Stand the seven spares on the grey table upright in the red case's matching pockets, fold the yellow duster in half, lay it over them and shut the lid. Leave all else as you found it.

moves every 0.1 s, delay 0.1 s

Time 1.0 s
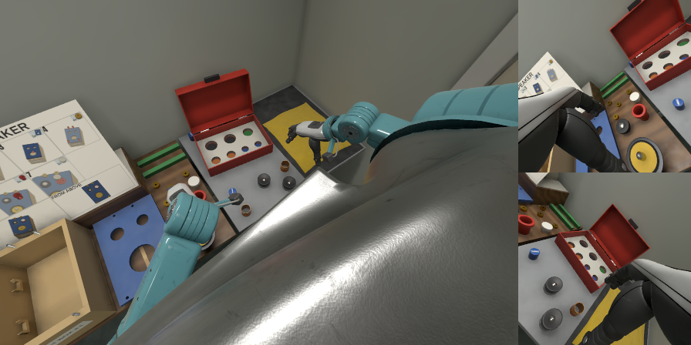C559 R534642354500600500432500574096t515488623i521606624m504606625e604578290 L460636303500600500568500426096t515512623i521394624m504394625e449605219 E458559

hold
L499500500
L497501498499500499500
L492501495498500497500e500502494
L486502492497500494500e500503490
L480502488496500492500e499504487
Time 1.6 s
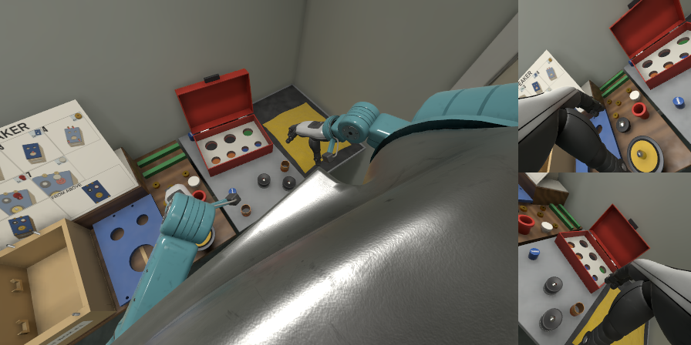C559 R534642354500600500432500574096t515488623i521606624m504606625e604578290 L457636301503600498568496426096t515512623i521394624m504394625e449606216 E458559

L474502484496501492500e498505483
L468502480497501491500e498505480
L462501476498501491500e498505477
L457500471499501492500e498504474
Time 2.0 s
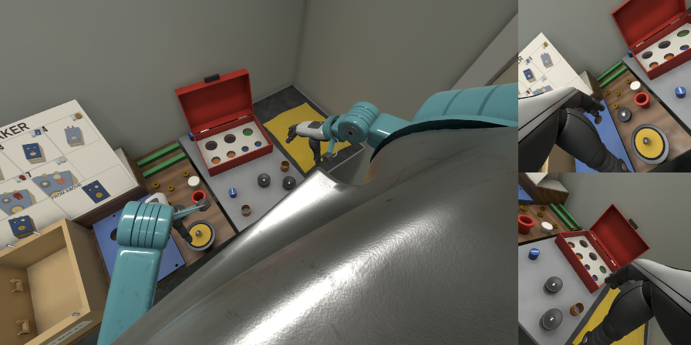C559 R534642354500600500432500574096t515488623i521606624m504606625e604578290 L446637294516598493565484426096t515512623i521394624m504394625e448608208 E458559

L453497466501502494500e498504471
L450495462502502496500e498503470
L449492457503502499500e499502469
L449489454504503502500e499500468
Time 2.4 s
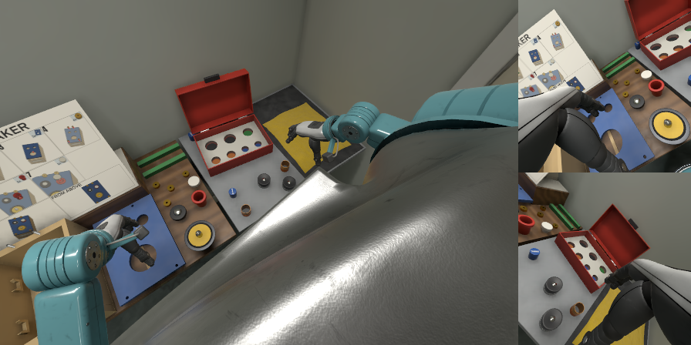C559 R534642354500600500432500574096t515488623i521606624m504606625e604578290 L429635281524597494562480424096t515512623i521394624m504394625e447609199 E458559

L451487452504503505500e499499469
L455484453503503508500e499497470
L461483455502503509500e499496473
L467482458502504510500e499496476
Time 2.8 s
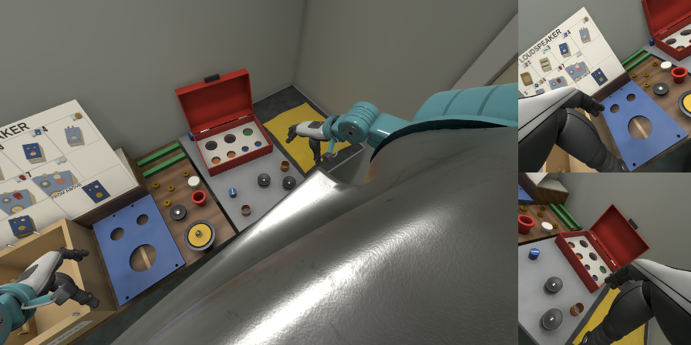C559 R534642354500600500432500574096t515488623i521606624m504606625e604578290 L409630262518598499560488421096t515512623i521394624m504394625e447608185 E458559

L473483463501504509500e499497479
L478484470500503509500e499496483
L484488478499502507500e499496488
L491492486499501505500e500498492
